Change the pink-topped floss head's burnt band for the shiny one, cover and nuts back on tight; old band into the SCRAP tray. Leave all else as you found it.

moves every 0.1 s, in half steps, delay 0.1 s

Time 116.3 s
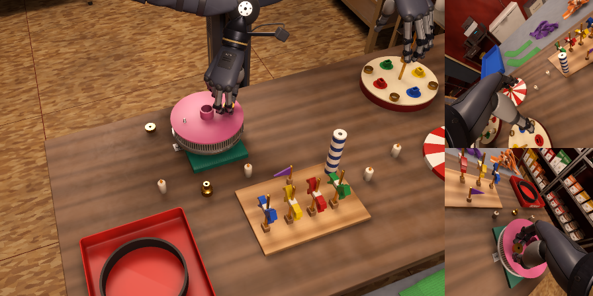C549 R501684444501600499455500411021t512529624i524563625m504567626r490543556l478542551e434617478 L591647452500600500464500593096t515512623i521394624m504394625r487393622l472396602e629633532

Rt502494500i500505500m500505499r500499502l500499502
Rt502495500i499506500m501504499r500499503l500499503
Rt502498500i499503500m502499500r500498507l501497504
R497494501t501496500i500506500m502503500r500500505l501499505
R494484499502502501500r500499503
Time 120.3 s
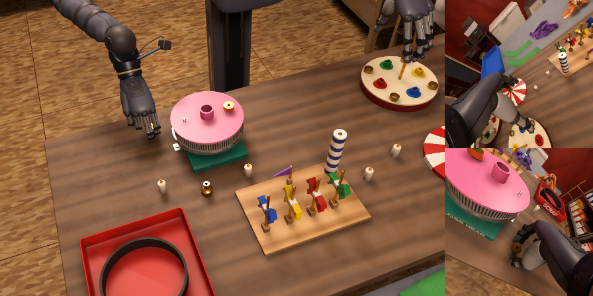C549 R450704446500600501535501406038t515521624i524574625m506574625r490540566l478540559e387652528 L591647452500600500464500593096t515512623i521394624m504394625r487393622l472396602e629633532

hold
Rt500507500i500493500m500492500
Rt500511500i500489500m500489500
Rt500511500i500489500m500488500
Rt501501500i499500500m500499500
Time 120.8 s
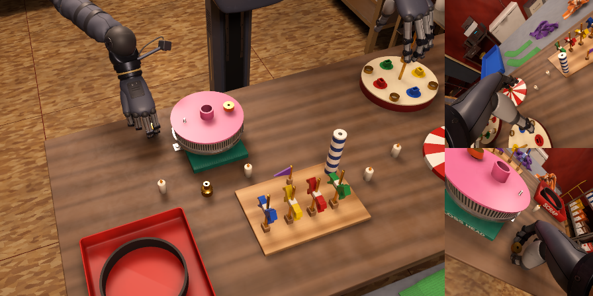C549 R450704446500600501535501406022t515528624i524566625m506565625r490540566l478540559e387652528 L591647452500600500464500593096t515512623i521394624m504394625r487393622l472396602e629633532

Rt501507498i499499499m500498498r500501498l501500499
Rt502515495i499495498m500495497r500500497l501500497
Rt501518495i499491498m500492497r500500497
Rt501515495r500500497
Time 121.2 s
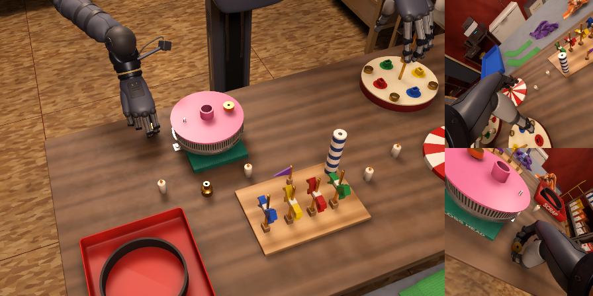C549 R450705446500600501535501406019t516531623i524566625m506564624r490540564l479540557e387652528 L591647452500600500464500593096t515512623i521394624m504394625r487393622l472396602e629633532

Rt501516495i499490497m499491497r500500497l500500498
Ri499489497r500500497l500500498
Rr500500497l500501498
hold
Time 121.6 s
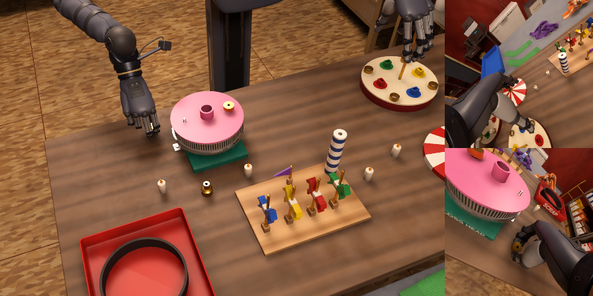C549 R450705446500600501535501406018t515531624i524565625m506563625r490540561l479540555e387652528 L591647452500600500464500593096t515512623i521394624m504394625r487393622l472396602e629633532

Ri498490497r500501497l500501498
R503492499
R505480498
R511460496r500501498l500501498
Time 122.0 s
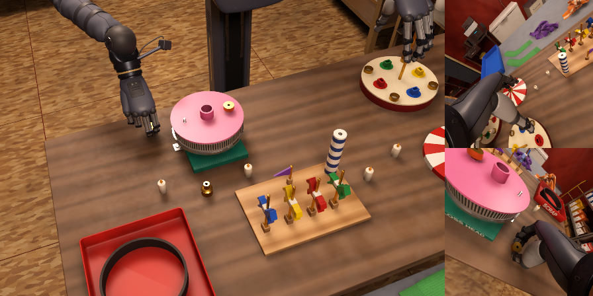C549 R450703446500600500535500406018t515531624i524565625m505563624r490541558l478541553e387652528 L591647452500600500464500593096t515512623i521394624m504394625r487393622l472396602e629633532

R519434493
R528418486
R537416482r499502499
R551426475
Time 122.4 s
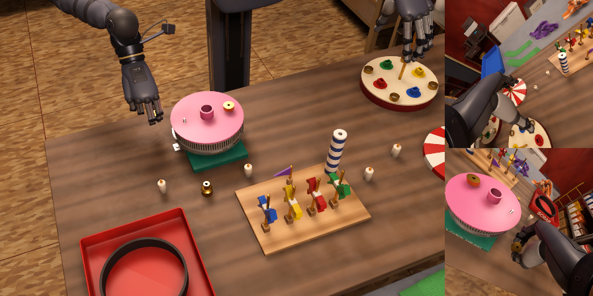C549 R455689444500600500535500406018t515531624i524565625m505563624r490542556l478542551e388650524 L591647452500600500464500593096t515512623i521394624m504394625r487393622l472396602e629633532

R565444468
R571466464
R570486466e540448437
R555498475
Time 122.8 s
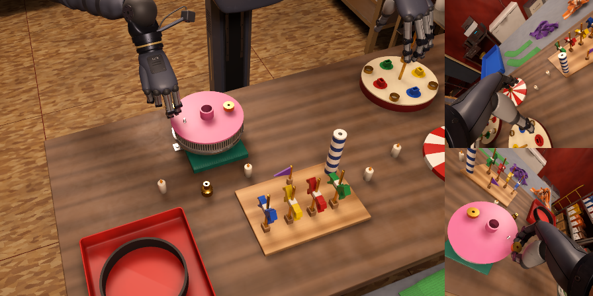C549 R468679437500600501535501406018t515531624i524565625m505563624r490543556l478542551e394640510 L591647452500600500464500593096t515512623i521394624m504394625r487393622l472396602e629633532

R532502484
R511506494t500517494
R503502499
hold
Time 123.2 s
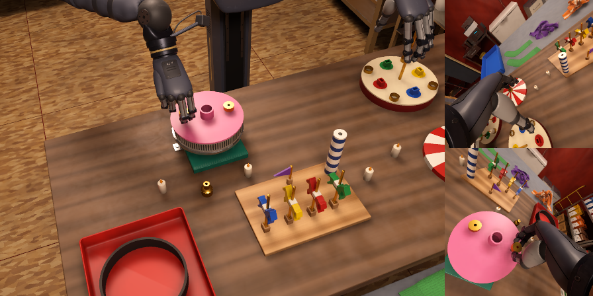C549 R474680434500600501535501406018t515531624i524565625m505563625r490543556l478542551e399634503 L591647452500600500464500593096t515512623i521394624m504394625r487393622l472396602e629633532

hold
hold
R500502500
R500504500
R499506502
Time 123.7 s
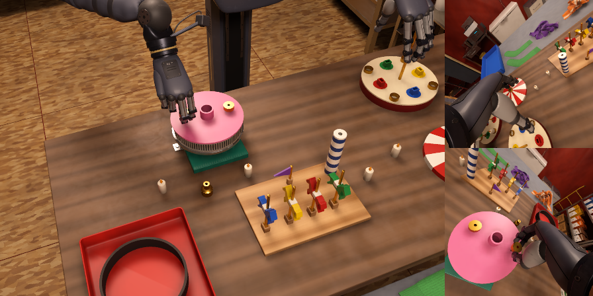C549 R475680434500600501535500406018t514531623i524565625m505563625r490543556l478542551e399634503 L591647452500600500464500593096t515512623i521394624m504394625r487393622l472396602e629633532

R499508502
R500510500
R500510500
R499510502
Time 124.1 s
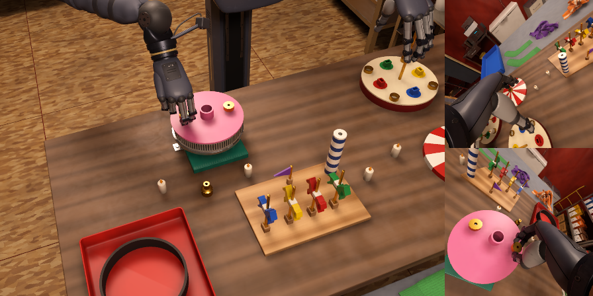C549 R475681434500600500535500406017t514531623i524565625m505563625r490543556l478542551e399635503 L591647452500600500464500593096t515512623i521394624m504394625r487393622l472396602e629633532

R497512501
R498500499
hold
hold
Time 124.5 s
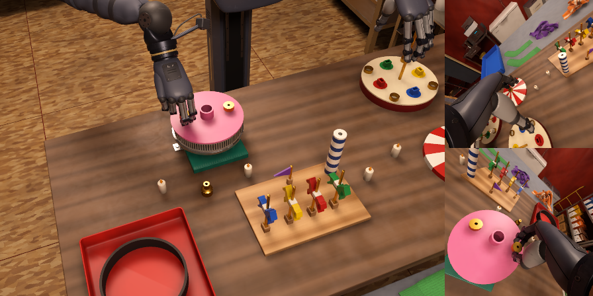C549 R475681434500600500535500406017t514531623i524565625m505563624r490543556l478542551e399635503 L591647452500600500464500593096t515512623i521394624m504394625r487393622l472396602e629633532

hold
hold
hold
hold
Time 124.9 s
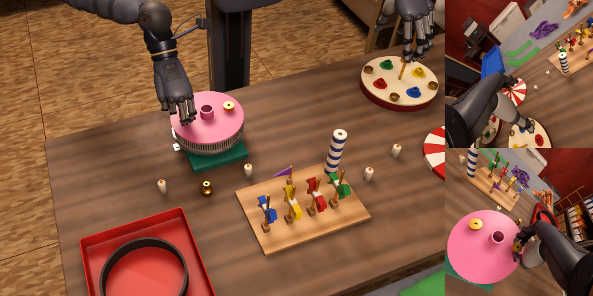C549 R475681434500600500535500406017t514531623i524565625m505563625r490543556l478542551e399635503 L591647452500600500464500593096t515512623i521394624m504394625r487393622l472396602e629633532

Rt502516495m501492497
hold
hold
R497498501
R499498502
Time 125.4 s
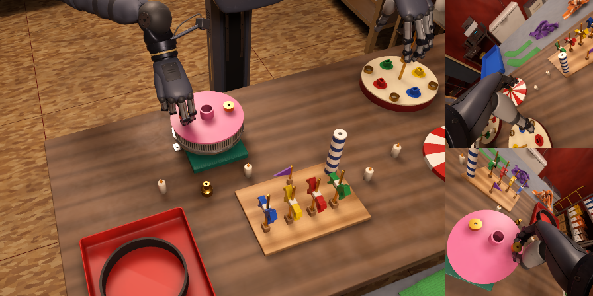C549 R474681434500600500535500406018t514531623i524564625m507563625r490543556l478542551e399635503 L591647452500600500464500593096t515512623i521394624m504394625r487393622l472396602e629633532

R504496502
R504496500
R503498499
R502502501
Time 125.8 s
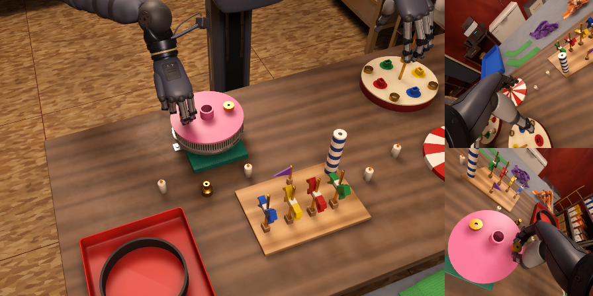C549 R475681434500600501535501406018t514531623i524564625m507563625r490543556l478542551e399635503 L591647452500600500464500593096t515512623i521394624m504394625r487393622l472396602e629633532

R500504500
R500504500
R500504500
R497504501
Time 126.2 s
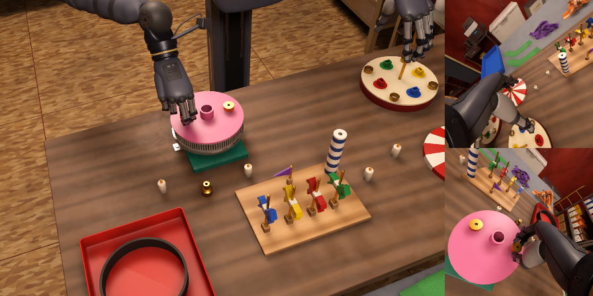C549 R475681434500600500535500406018t514531623i524564625m507563625r490543556l478542551e399635502 L591647452500600500464500593096t515512623i521394624m504394625r487393622l472396602e629633532

R498502499
R499500497
R498500495
R497498497
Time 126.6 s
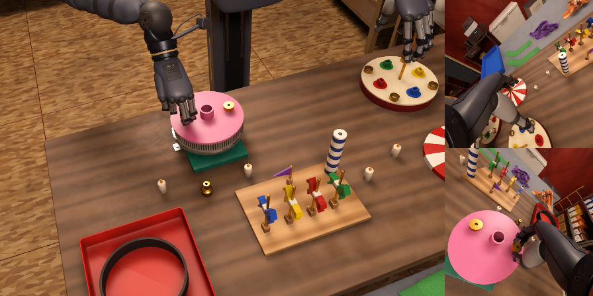C549 R475681434500600500535500406018t514531623i524564625m507563625r490543556l478542551e399635502 L591647452500600500464500593096t515512623i521394624m504394625r487393622l472396602e629633532

R497496501
R499498502
R502502501
hold
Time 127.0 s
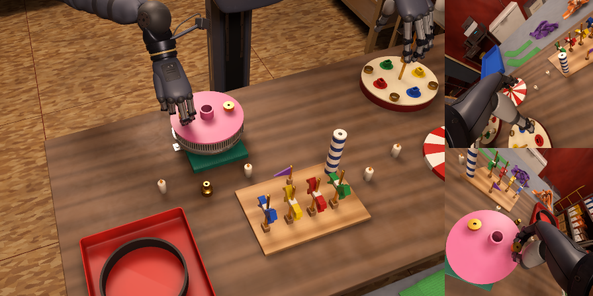C549 R474681434500600501535501406018t514531623i524564625m507563625r490543556l478542551e399635503 L591647452500600500464500593096t515512623i521394624m504394625r487393622l472396602e629633532

R500504500
hold
hold
Rt503517495i498490497
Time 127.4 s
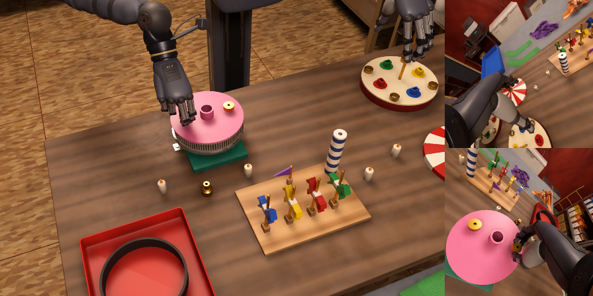C549 R474681434500600500535500406018t514531623i524564625m507563625r490543556l478542551e399635503 L591647452500600500464500593096t515512623i521394624m504394625r487393622l472396602e629633532

R499500502
R497500503
R497500503
R500496504
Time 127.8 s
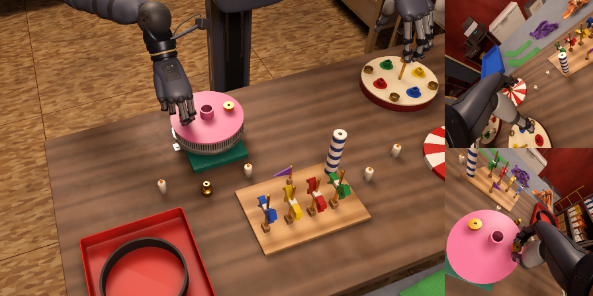C549 R474681434500600501535501406018t515531624i523564625m507563625r490543556l478542551e399635503 L591647452500600500464500593096t515512623i521394624m504394625r487393622l472396602e629633532

R502496501
R501500498
hold
R500504500
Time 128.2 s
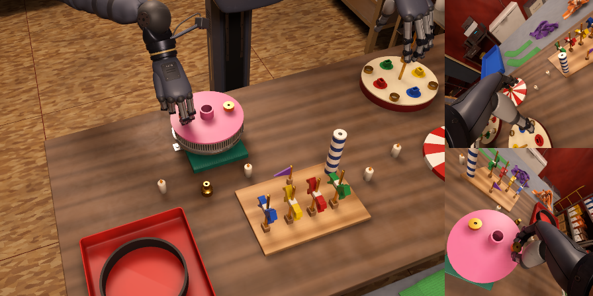C549 R474681434500600501535500406018t516531624i523565625m507563625r490543556l478542551e399635503 L591647452500600500464500593096t515512623i521394624m504394625r487393622l472396602e629633532

R500504500
hold
R500502500
R500504500
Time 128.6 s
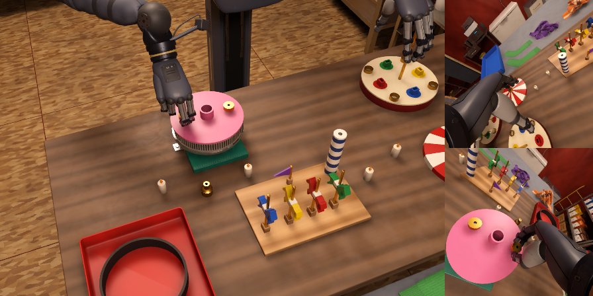C549 R474682434500600501535500406018t516531624i523565625m507563625r490543556l478542551e399635503 L591647452500600500464500593096t515512623i521394624m504394625r487393622l472396602e629633532

R500504500
R500504500
R502504501t501517495m499493498
R502504501
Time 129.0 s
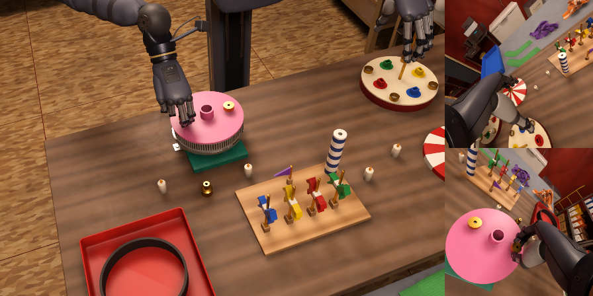C549 R474683434500600501535501406018t515530624i523564625m507563625r490543556l478542551e399635503 L591647452500600500464500593096t515512623i521394624m504394625r487393622l472396602e629633532

hold
R499504502
R499506502
hold
R500506500
hold
R500504500
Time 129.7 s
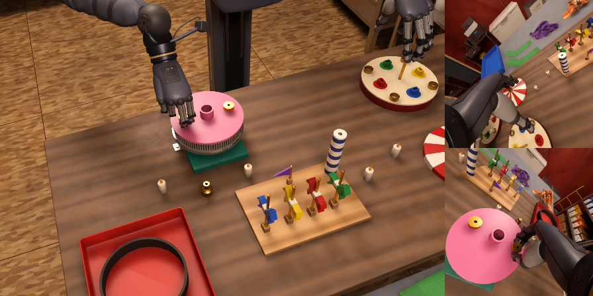C549 R474683434500600500535500406018t515531624i523564625m506562625r490543556l478542551e399636503 L591647452500600500464500593096t515512623i521394624m504394625r487393622l472396602e629633532

R500500500500500500500
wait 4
Rt500514496i499492498m500495498
Rt500505498i500497499m500498499
Rt500499500i500501500m500501500
Rt500498500i500502500m500502500
Rt500497500i500503500m500503500
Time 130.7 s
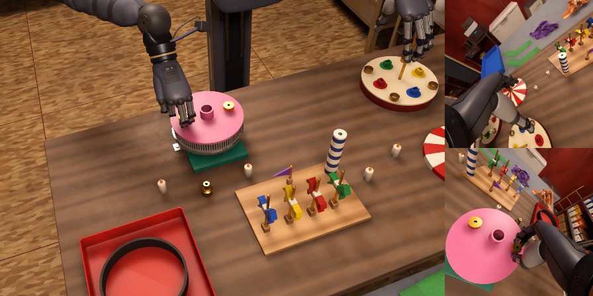C549 R474683434500600500535500406021t515529624i524565625m506564625r490543556l478542551e399636503 L591647452500600500464500593096t515512623i521394624m504394625r487393622l472396602e629633532

Rt500497500i500503500m500503500
hold
Rt500498500i500501500m500503500r500498504l501498503
R500500496l500499503
